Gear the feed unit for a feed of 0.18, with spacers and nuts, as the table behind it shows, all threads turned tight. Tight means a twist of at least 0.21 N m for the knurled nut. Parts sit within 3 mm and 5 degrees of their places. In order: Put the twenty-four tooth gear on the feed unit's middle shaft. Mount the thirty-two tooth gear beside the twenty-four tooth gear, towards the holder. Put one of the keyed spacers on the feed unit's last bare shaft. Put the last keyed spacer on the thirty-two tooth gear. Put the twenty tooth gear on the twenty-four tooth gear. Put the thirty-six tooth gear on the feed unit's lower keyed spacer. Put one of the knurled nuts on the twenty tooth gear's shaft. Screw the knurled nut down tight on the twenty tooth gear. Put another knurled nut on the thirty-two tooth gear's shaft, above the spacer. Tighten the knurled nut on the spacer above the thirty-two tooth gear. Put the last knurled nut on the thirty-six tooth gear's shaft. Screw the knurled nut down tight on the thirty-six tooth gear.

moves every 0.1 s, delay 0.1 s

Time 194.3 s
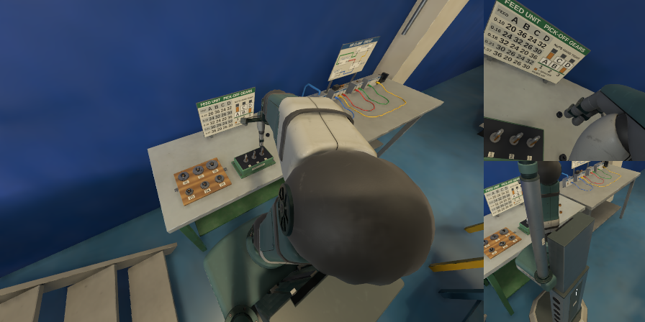C552 R521615372499600500504500600096t515488623i521606624m504606625e521535259

hold
Rm500498500
Ri498500500m500481499
Ri496500500m500456485
Ri495500500m501445462
Rm502459456
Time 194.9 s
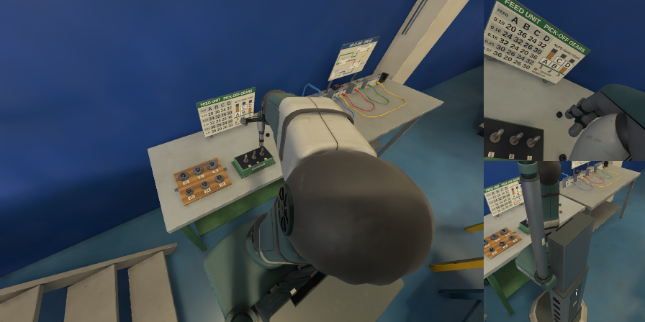C552 R521615372499600500504500600086t515488623i518605624m504573618e521535259

Ri498500500
Rm501496487
Rm501498493
Rm500500495
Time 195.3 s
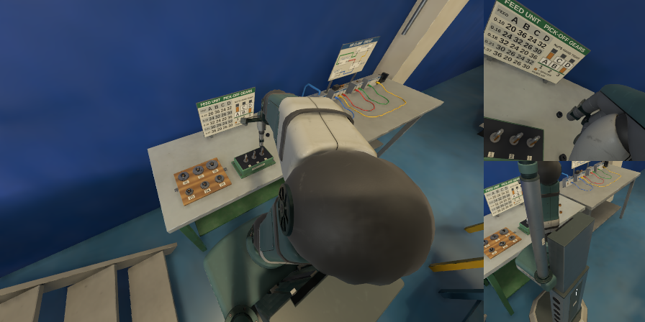C552 R521615372499600500504500600072t515488623i516605624m506544579e521535259

R500502500
R500506500e500506500
R500511500e500512500
R500516500e500518499
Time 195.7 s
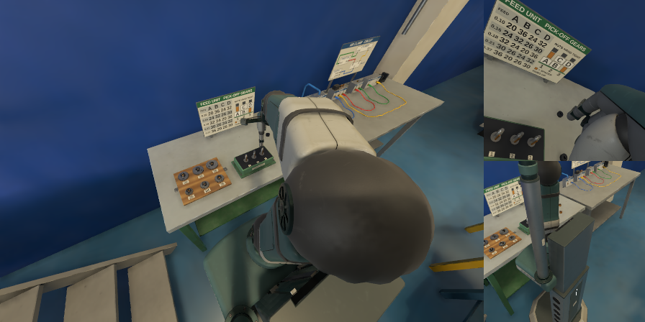C552 R521616372499600500504500600072t515488623i516605624m506544574e521534259

R500521500e500520500
R500526500e500521502
R500525500e500521502
R500522500e500521500
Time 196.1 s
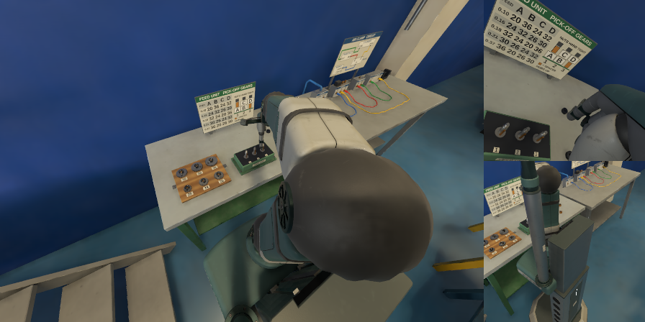C552 R521617372499600500504500600072t515488623i516605624m506544574e521534260

R500520500e500521500
R500520500e500521500
R500521500e500521500
R500522500e500521500
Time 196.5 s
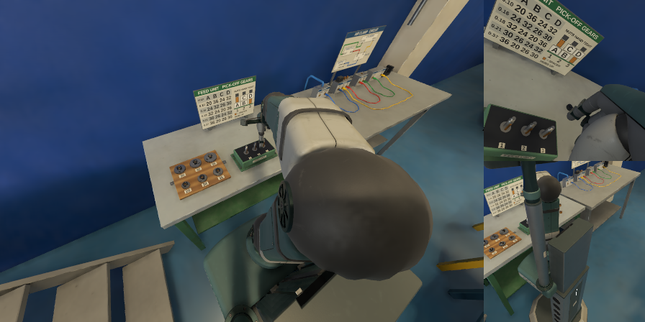C552 R521617372499600500504500600072t515488623i516605624m506544574e521533260

R500522500e500521500
R500520500e500521500
R500520500e500521500
R500520500e500521500
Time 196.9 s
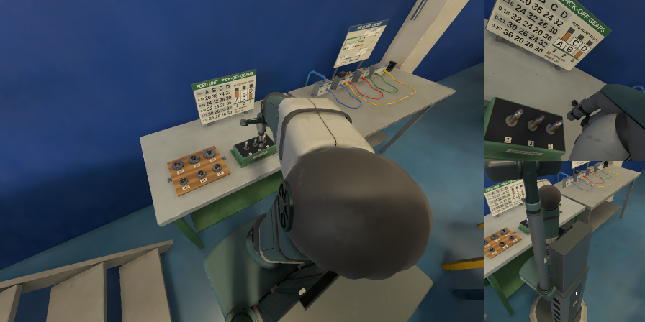C552 R521617372499600500504500600072t515488623i516605624m506544574e521533260

R500520500e500521500
R500520500e500521500
R500520500e500521500
R500521500e500521500
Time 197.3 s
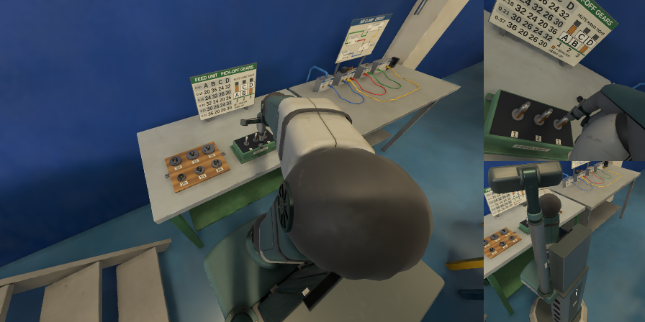C552 R521617372499600500504500600072t515488623i516605624m506544574e521533260

R500521500e500521500
R500519500e500521499
R500514500e500521498
R501508500e500514498
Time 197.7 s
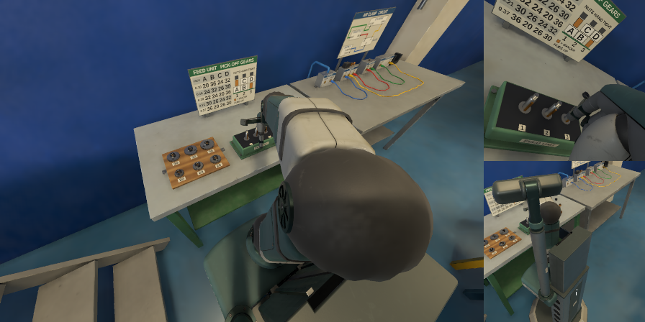C552 R521616372499600500504500600072t515488623i516605624m506544574e521534260

hold
hold
R500501500
hold
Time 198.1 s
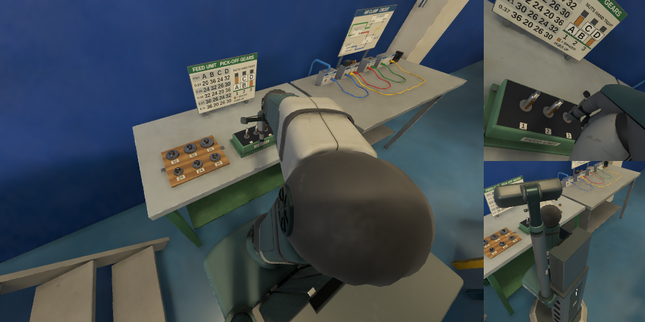C552 R521615372499600500504500600072t515488623i516605624m506544574e521535259

hold
R492504501500500502500t500508501i499493501
R484508502500500504500t500512501i499489501
R473513502500501506500t500514501i500487501
R465517501500501508500t500511497i500487493
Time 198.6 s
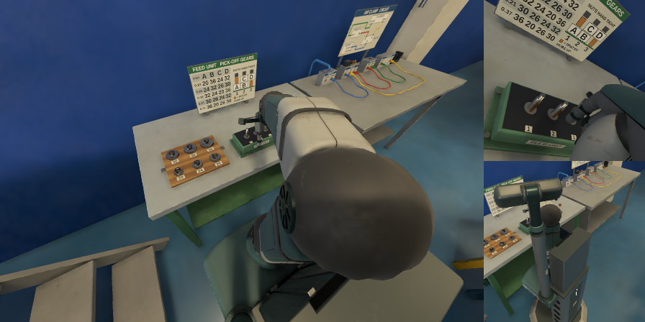C552 R518617373497600500504500600061t515495624i515598625m506544574e522535260

R458519500501501509500t500511491i500487487
R454520498501501510500t501513483i501488483
R453521495501500511500i501490489
R452521493501500511500t500511490i501492495
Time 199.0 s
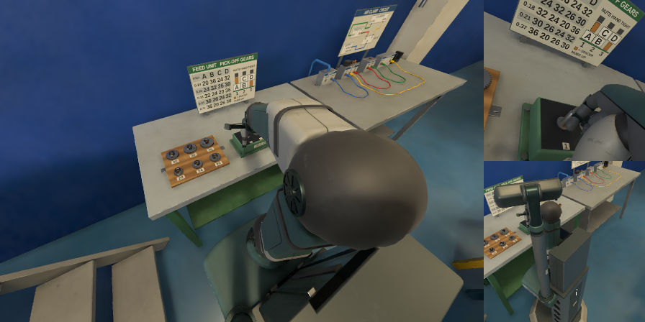C552 R501624373484599501506500600036t516511616i515580613m506544574e523534265

R452521491500500511500t499502500i500499499m500500499
R453522488500499511500t500511497i501491496m500500497
R454521486501498511500t500502499i500497499m501500500
R454520483501498511500t501509496i502490497m500500499
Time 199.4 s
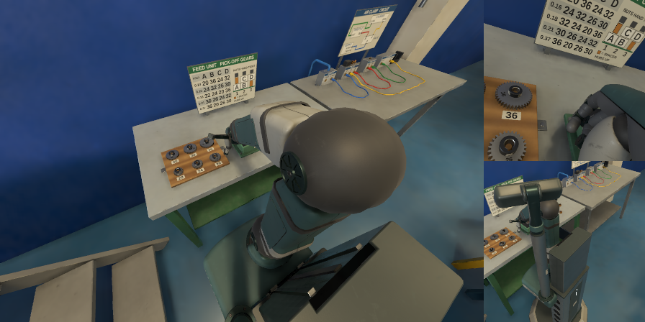C552 R481633369469595501505500600023t516520608i517573607m506544573e523533272

R457519482500497510500t501499500i500502502m500500502
R461518483500497509500t500502499i500498500m500499500
R469514485500498508500t500497501i499505502m500500501
R479509488500499506500
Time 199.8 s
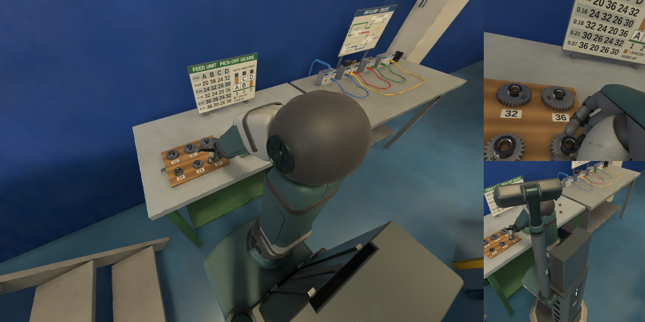C552 R464641363456590501502500600016t517525606i517568607m506544574e520533279

R489505493500499503500
R495502497
Rt500499500
hold
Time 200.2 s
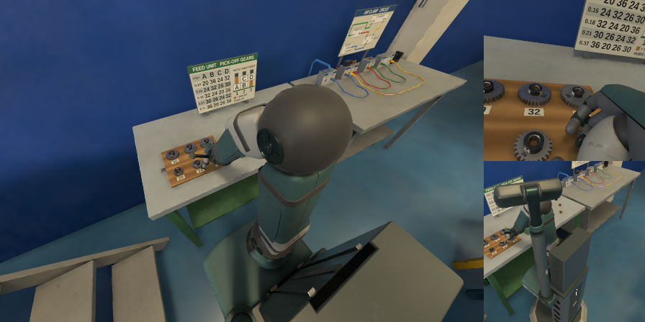C552 R458644360452588500500500600019t517523606i517571608m506544574e518533282

R499500500
R494503502500498500500
R488507504500496499500
R482511506500495498500
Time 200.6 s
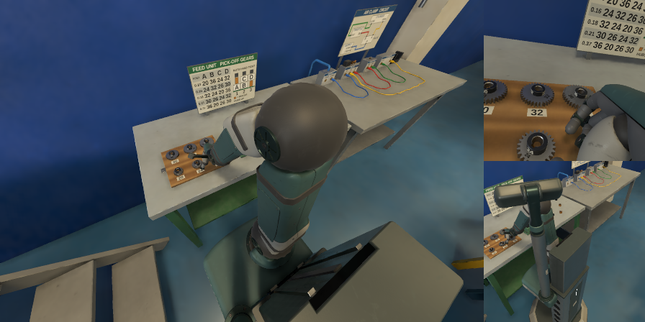C552 R456645360452588499499500600020t517522606i517571608m506544574e517534283

R479513507500494497500
R483514505500494497500
R489512501500496498500
R495507499
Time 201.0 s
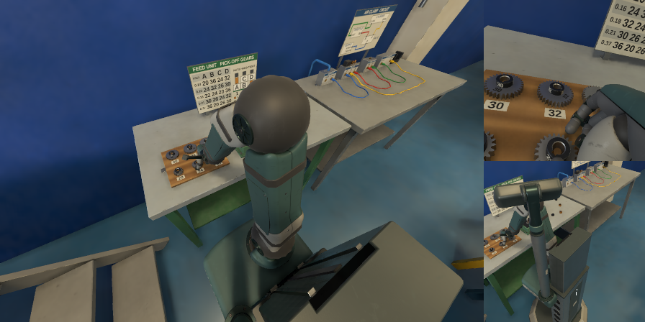C552 R449650362456590495491500600020t517522606i517571608m506544574e511535291

R498502500
hold
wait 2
R500501500
R501502500501500500500
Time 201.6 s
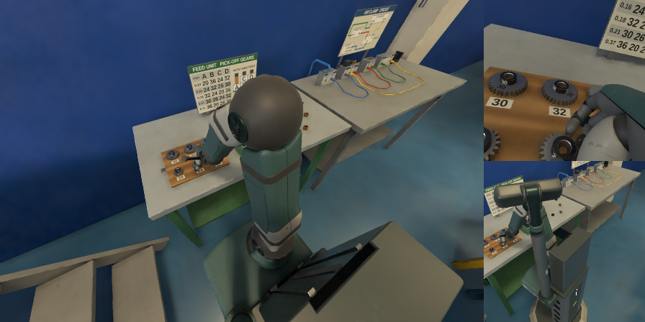C552 R448651363456590495490500599020t517522606i517571608m506544574e509536294

R501503500
R500503500
R500503500
R500503500
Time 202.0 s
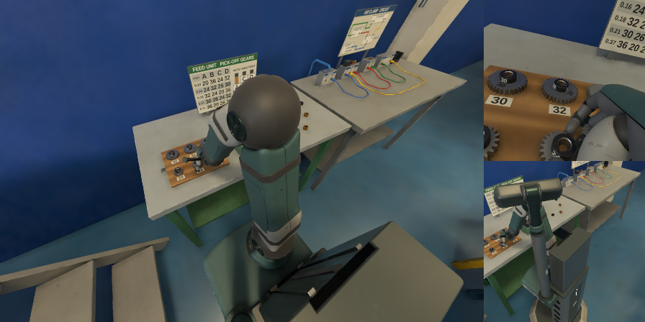C552 R448653363456590496490500599020t517522606i517571608m506544574e508536294

R500503499
R500503499
R500504500
R500505500
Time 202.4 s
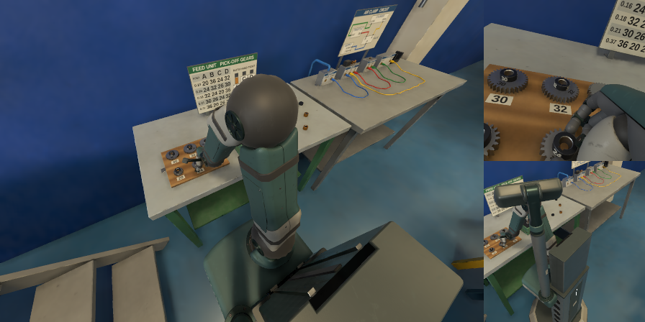C552 R448653363456590496490499599020t517522606i517571607m506544574e508536295

R500500500
hold
R500500500500500500500
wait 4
R500499500t500505500i500495500
hold
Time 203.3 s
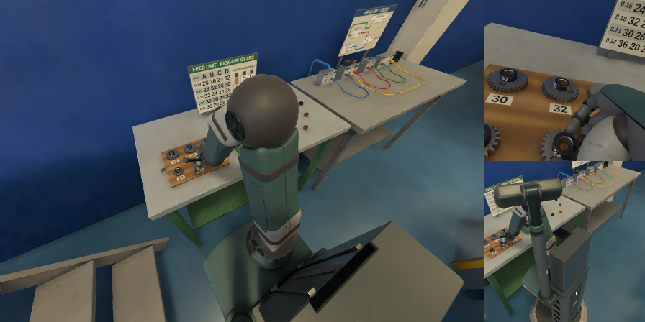C552 R448653363456590496490500599020t517522606i517571607m506544574e508536295

Ri500495500
Ri500499500
Ri500501500
Rt500499500i500498499
Rt500503498i501493497m500500497
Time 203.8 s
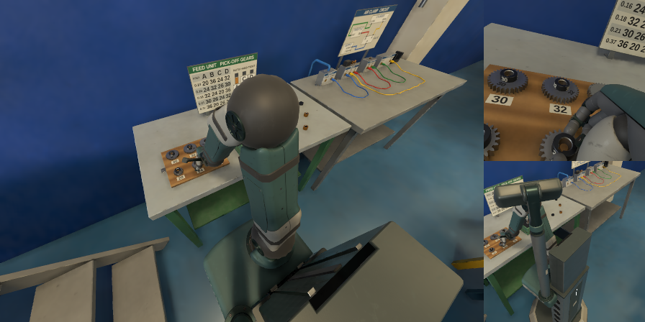C552 R448653362456590496490500599014t517527606i517568608m506544574e508536295

Rt501507497i502489496
Rt501508497m500500497
Rt501510497i502490496m500500497
Ri502489496m500500497
Rt501510496m500500497
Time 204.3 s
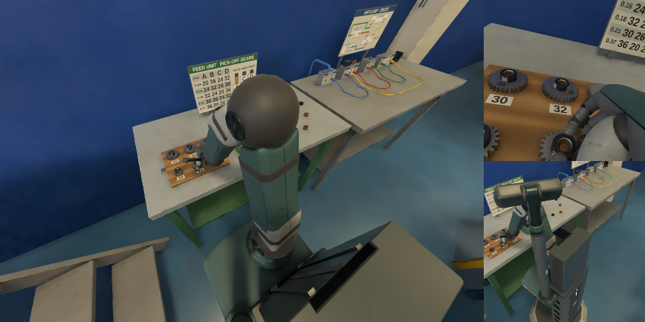C552 R448653363456590496490500599012t517527606i518565607m506544570e508536295

Rm500500497
R500500500500499499500
R500500500500497496500m500500497
R500500500500494494500
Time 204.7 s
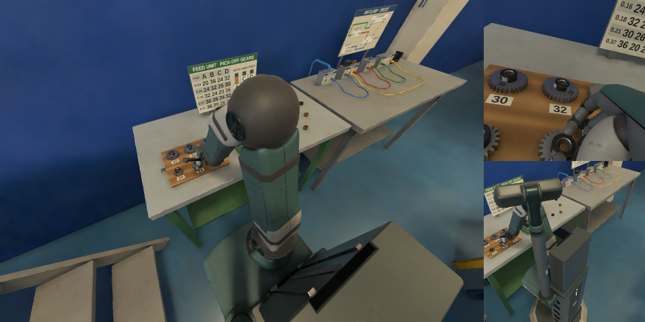C552 R448653363457590496489500599012t518527607i518565608m506544567e508536294

R499500500501491492500m500500497
R499500500502489490500
R499500500502488490500
R499499500503488490500m500501499
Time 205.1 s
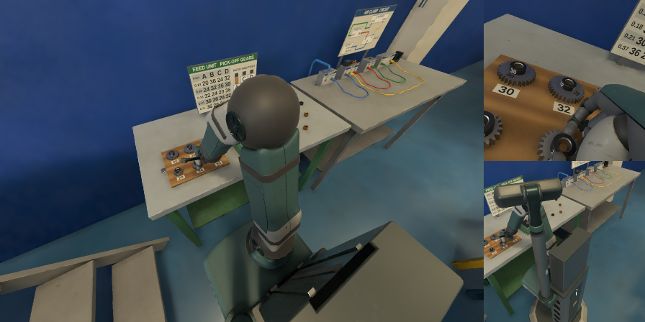C552 R448653362468595493477500597012t518528607i518565608m506544563e508536294

R499500500503487490500
R498500500503487491500
R499500499504487491500
R499500499504488492500
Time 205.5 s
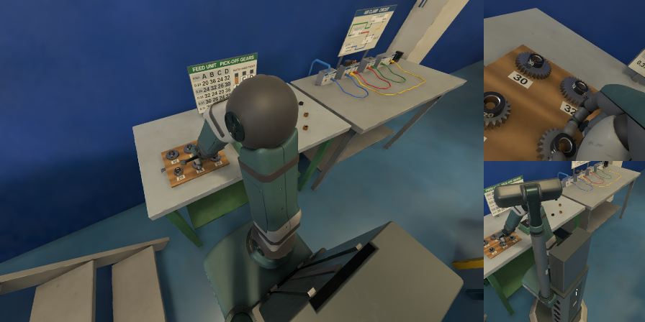C552 R449653362484598493460500591012t518528607i518565608m506545562e508536294

R499500500504489493500
R499500500503491495500
R500500500502495497500
hold
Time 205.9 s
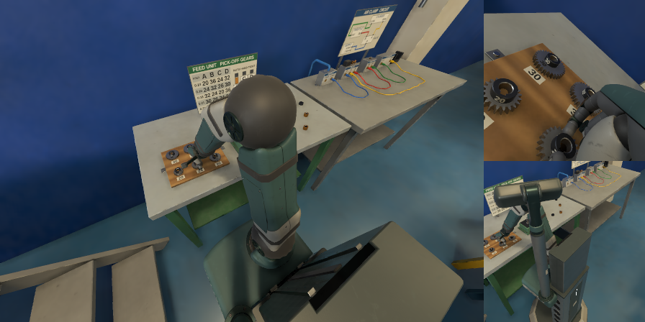C552 R449653363495600497445500584012t518528607i518565608m506545562e507536295

hold
Rt500507497i501491496
R500499500t500503499i500497499
Rt500499500i500501500
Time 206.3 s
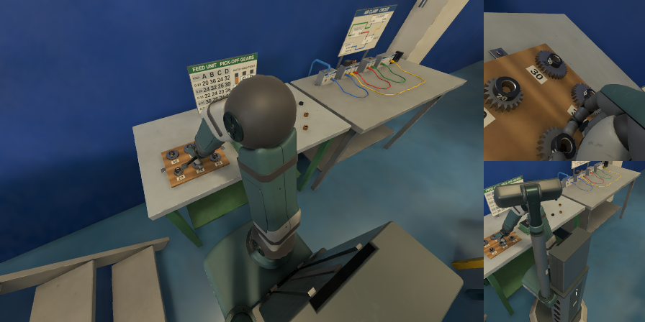C552 R449653362496600497444500583012t518528607i518565608m506545562e507536295

Rt500496500i500503500
Rt500494501i500505500
hold
Rt499498500i499503500m500499504
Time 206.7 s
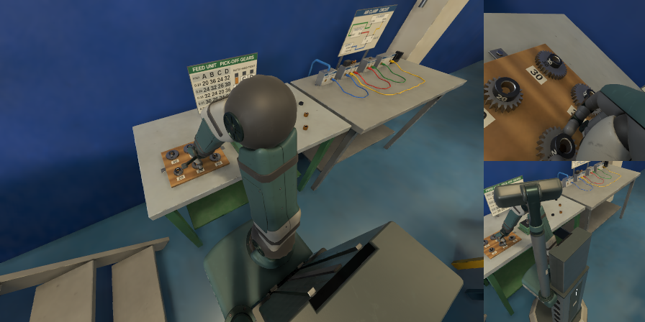C552 R449653362496600497444500583019t518523607i518569608m506545562e507536294

Rt499500499m500498507
Rt499501499m500498508
Rm500500506
R500500500499501500500m500501505
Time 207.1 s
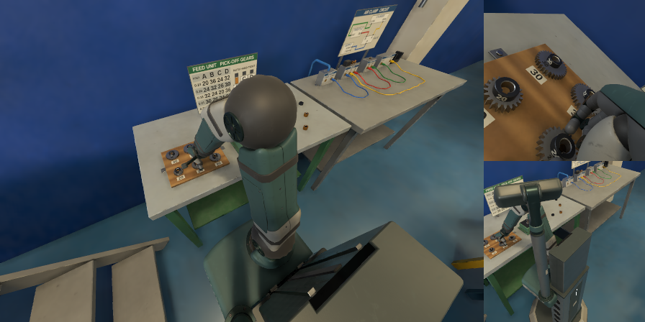C552 R449653363496600497444500583019t517522607i517571608m506543570e507536294

R501500500498504502500
R501500500498507504500
R501500500497510507500m500500501
R501500500496513508500
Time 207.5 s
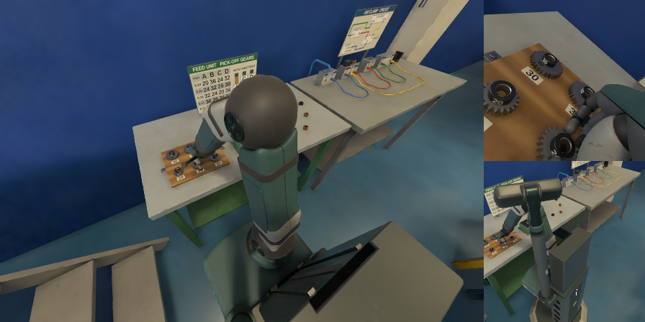C552 R449653362491599495450500587020t517523607i517571608m506544574e507536294

R501500500495514509500
R501500500496514510500
R501501500497514511500
R501501500497513511500
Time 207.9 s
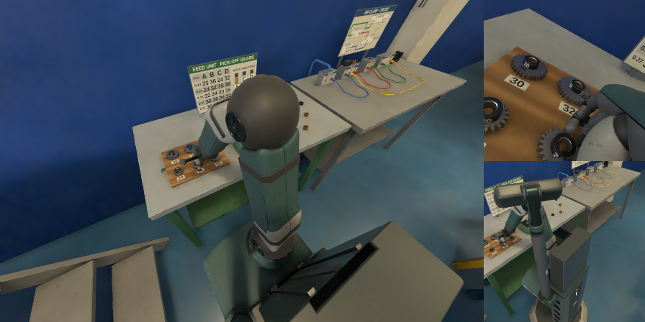C552 R448653362476597492469500595020t517523606i517571608m506543574e508536294

R501501500497511510500
R501500500498509508500
R501500500499505505500
hold
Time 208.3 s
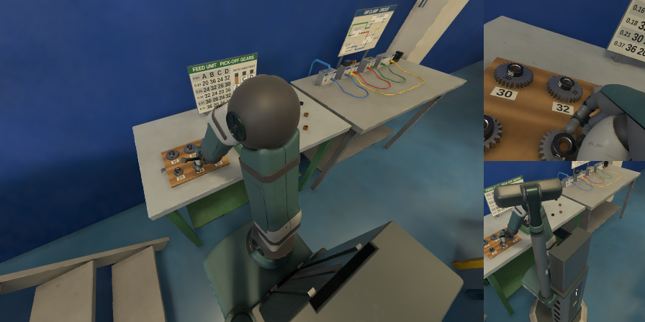C552 R448653362462592493484500599020t517523606i517571608m506543574e508536294

hold
Rt501505500i501494500
hold
Rt500504500i500494500
Rt500502500i500499499
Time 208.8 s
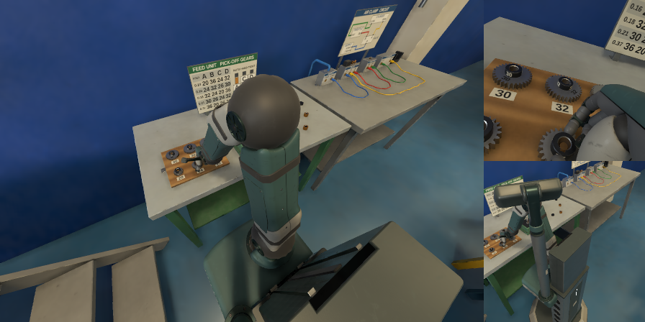C552 R448653362462592494485500599014t518526607i517567608m506543574e508536294

Rt499497500i500498499
Rt500501498i501495497m500500499
Rt500506497i502491496m500500497
Rt501509497i502489495
R500500499500499499500m500500497
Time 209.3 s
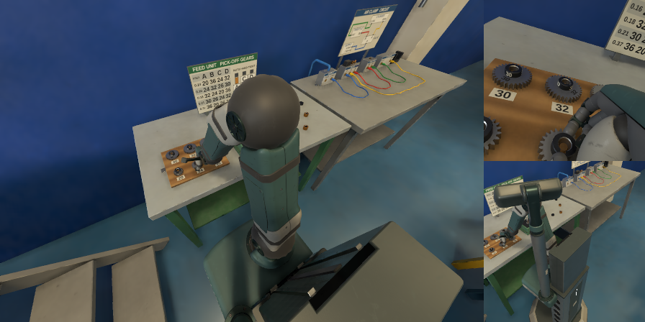C552 R448653362462592494484500599012t517527605i518565608m506544572e508536294

R500499500501496497500t501509497i502488495m500500497
R500499500502493494500m500500497
R500499500502490491500m500500497
R499499500503488490500m500500497
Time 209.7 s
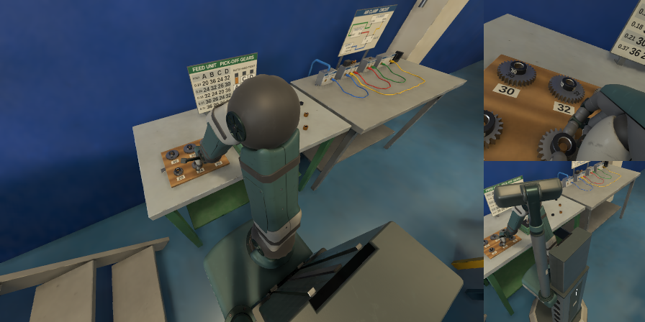C552 R448653362468594493477500597012t518528606i518565608m506544569e508536294

R499499499503486489500
R500500499504486489500m500500497
R500500499504486490500
R499500499505486491500
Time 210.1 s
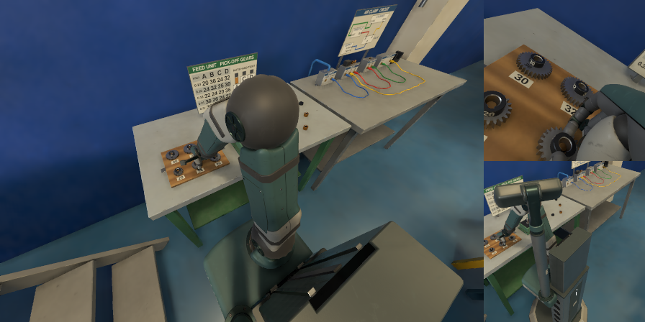C552 R449653362485599493458500591011t518528606i518565608m506544565e508536294

R499500499505485491500m500501498
R500500499506485491500
R500500499506485492500
R500500499506485492500
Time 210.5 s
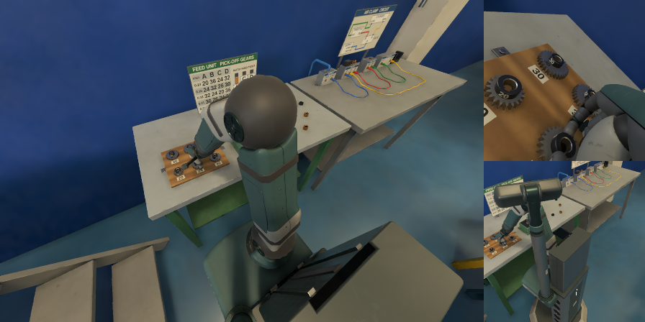C552 R449653362499600499440500580012t518528606i518565608m506545563e507536294

R499500499507485493500
R499500499508485493500
R500500499508486493500
R500500499508486493500
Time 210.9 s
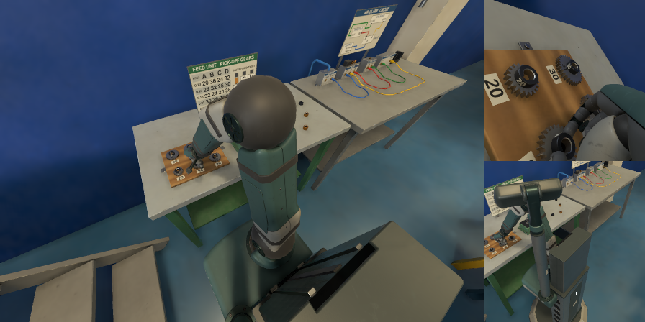C552 R449653363509599511424500565012t518528606i518565608m506545563e507536294

R500500499509486494500
R500500498509487494500
R500500499508488495500
R500500499507491496500
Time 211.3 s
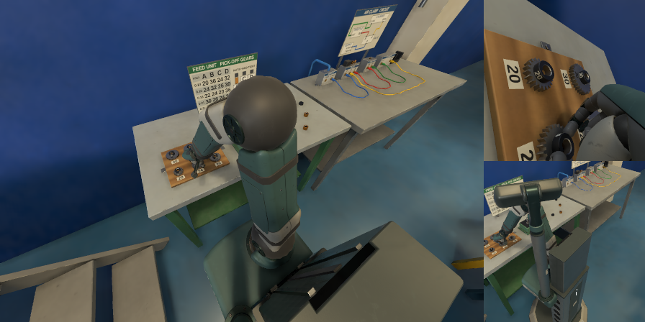C552 R449653363514596525412500548012t518528606i518565608m506545563e507536293

R501500499504495498500
hold
hold
Rt500506497i501491496
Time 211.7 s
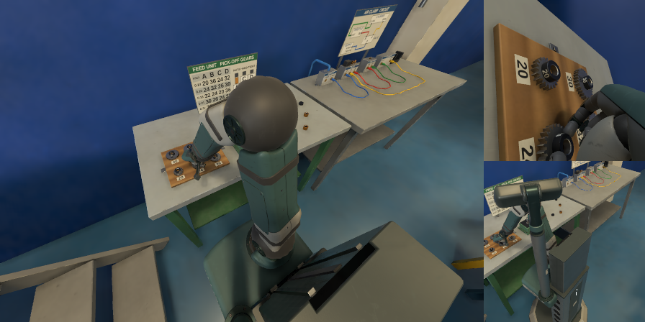C552 R449653363515594531409500542012t518528607i518565608m506545563e507536293

Rt500502499i500497499
Rt500499500i500501500
Rt500496500i500503500
Rt500494501i500505500
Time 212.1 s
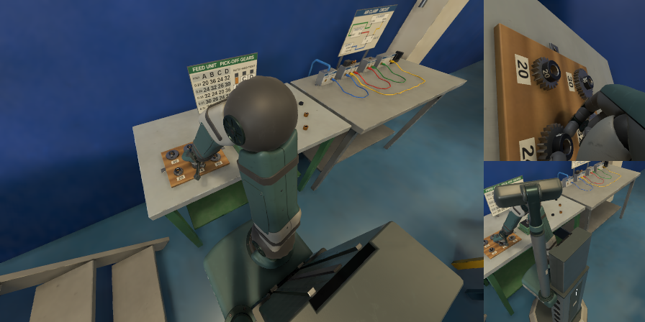C552 R449653363515594531409500542013t518527607i517566608m506545563e507536293

R500500500t499496500i499506500m500499505
Ri499505500m500498507
Ri499503499m500499509
Rm500500506
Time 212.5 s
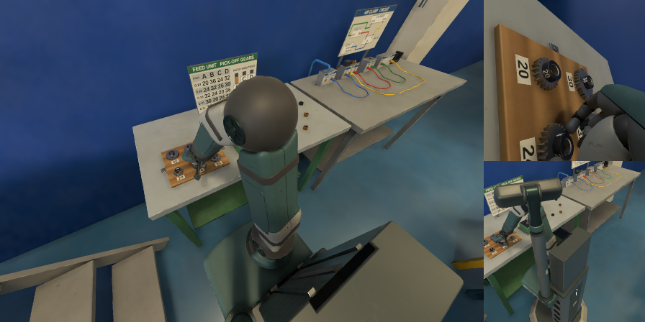C552 R449653363515594531410500543020t517523607i517572608m506543568e507536293

Ri500499500m500501504
hold
R500499500498503501500i500498500
R500499501495507503500i500499500m500500501
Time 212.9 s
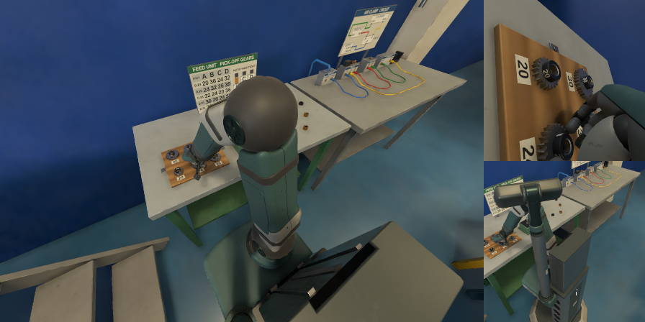C552 R449653363515594530410500543020t517523607i517572608m506544573e507536293

R501500501493510504500
R501500501492511504500
R500500501492513505500
R501500501492514506500
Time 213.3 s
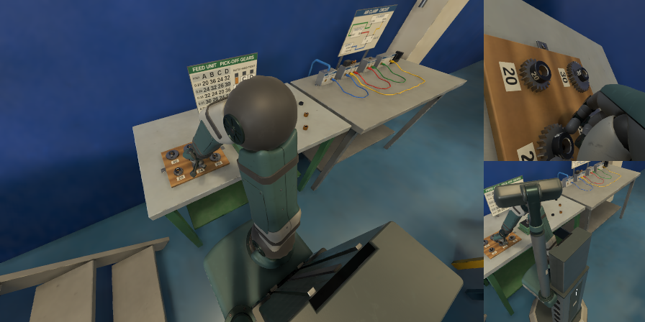C552 R449653363513598518417500556020t517523607i517571608m506544574e507536293

R501500501492514506500
R501500500493514507500
R501500500493514507500
R501500501493514507500
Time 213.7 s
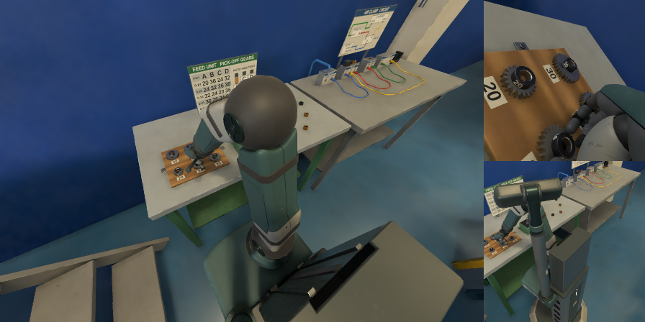C552 R449653362505600505431500572020t517523607i517571608m506544574e507536294

R501500501494514508500
R501500501495514508500
R501500500495514508500
R501501500495514509500
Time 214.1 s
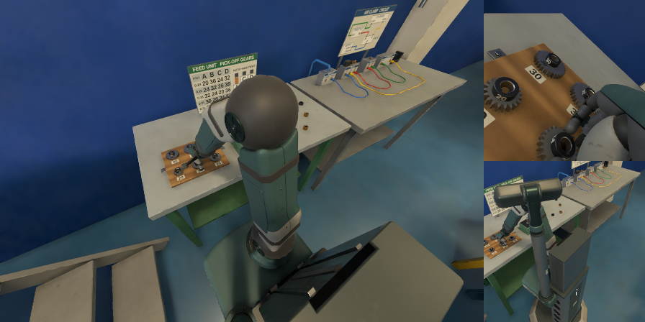C552 R449653362493600496447500585020t517523607i517571608m506544574e508536294

R501501501495514509500
R501500501496514509500
R501500500496513510500
R501500500497512510500
